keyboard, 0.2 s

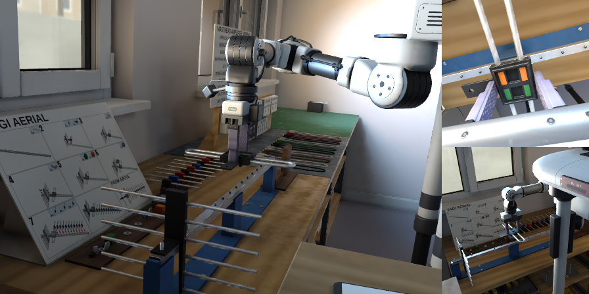R 52 217 951, 2 100 1, 36 -1 93, 56. Base. Camera 410, 1 21 98, 100 -6 0

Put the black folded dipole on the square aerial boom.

> a19 f4 s52 x10
